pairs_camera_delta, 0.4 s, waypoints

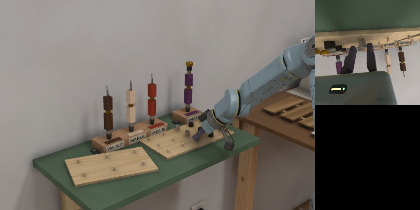R 128 101 1530, -57 55 60, -51 33 -79, 27. Base. Camera 1598, 1 -92 -39

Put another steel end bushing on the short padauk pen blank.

position x=+1 y=+1 z=+2 grip=-19 | base forward=+0 left=+0 turn_left=+0.0
